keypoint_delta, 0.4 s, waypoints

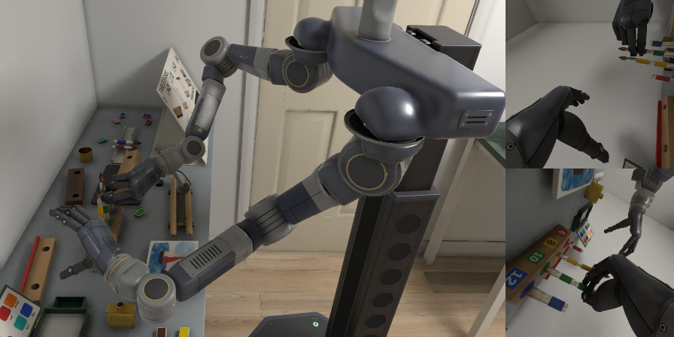R -319 651 857, -97 22 -5, 5 0 -100, 8, tips 14 35 124, 24 58 126, 6 58 126, -10 43 56, -22 42 51. L -328 609 630, -92 35 17, 14 72 -68, 96, tips 15 12 123, 21 -106 124, 4 -106 125, -13 -107 122, -28 -104 102. Base. Camera 788, 4 54 84, 100 -7 0

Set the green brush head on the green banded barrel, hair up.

R500506500500500492499499509t501512496i499495498m499494497r500500500l501500501 Li500500500m500500500 B500500500
